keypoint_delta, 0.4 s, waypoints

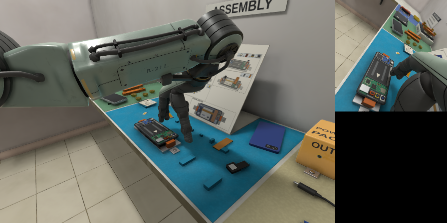R 10 244 425, 0 100 0, -47 0 88, 115, tips 20 -13 147, 30 122 150, 8 126 150, -13 48 80. Camera 301, -2 43 90, 100 4 0

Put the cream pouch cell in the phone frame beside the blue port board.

R486489533495499520507499480t500516501i500491499m500489500r500500500
